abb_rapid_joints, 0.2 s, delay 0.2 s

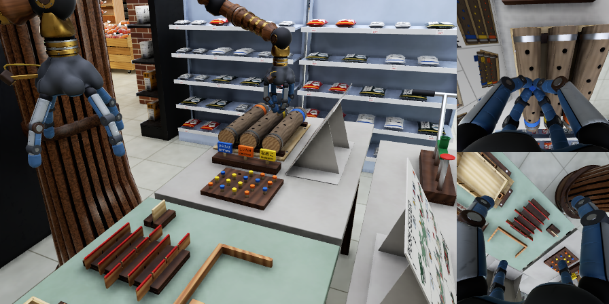R joints 91 60 -102 125 59 -97 -55, 474 -422 340, 0 0 -100, 0 100 0, 195, tips 0 -110 179, 109 0 179, 0 109 179, -109 0 179. L joints 75 60 -108 92 59 -75 73, 588 457 177, 0 -1 -100, -69 -73 1, 10, tips 0 14 178, 15 0 179, 0 -15 179, -15 0 179. Torso joints 642. Base. Camera 1100 -882 621, -45 79 -41, 87 48 -2
T_ROB_R: MoveAbsJ [91.4,60.5,-102.3,124.9,58.9,-97.4,-55.3], vmax, fine, tool0;
T_ROB_R: g_MoveTo 195.4;
T_ROB_R: Set_thumb [0.0,-109.6,178.9];
T_ROB_R: Set_index [109.4,0.0,179.0];
T_ROB_R: Set_middle [0.0,109.4,179.0];
T_ROB_R: Set_ring [-109.4,0.0,179.0];
T_ROB_L: MoveAbsJ [75.4,60.1,-108.0,92.4,58.6,-75.4,72.5], vmax, fine, tool0;
T_ROB_L: g_MoveTo 10.0;
T_ROB_L: Set_thumb [0.0,14.3,178.5];
T_ROB_L: Set_index [15.1,0.4,179.0];
T_ROB_L: Set_middle [-0.1,-15.3,178.6];
T_ROB_L: Set_ring [-14.5,0.2,178.7];
Set_torso [641.7];
Set_base [0.0,0.0,0.0];

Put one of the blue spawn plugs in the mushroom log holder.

T_ROB_R: MoveAbsJ [91.4,60.4,-102.5,124.8,58.8,-97.3,-55.4], vmax, fine, tool0;
T_ROB_L: MoveAbsJ [77.4,61.5,-106.3,82.1,62.8,-71.7,60.0], vmax, fine, tool0;
T_ROB_L: g_MoveTo 0.0;
T_ROB_L: Set_thumb [0.0,6.6,173.9];
T_ROB_L: Set_index [3.3,0.4,172.3];
T_ROB_L: Set_middle [0.0,-3.5,171.8];
T_ROB_L: Set_ring [-2.5,0.2,172.7];
Set_torso [642.8];
Set_base [-0.1,0.0,0.0];
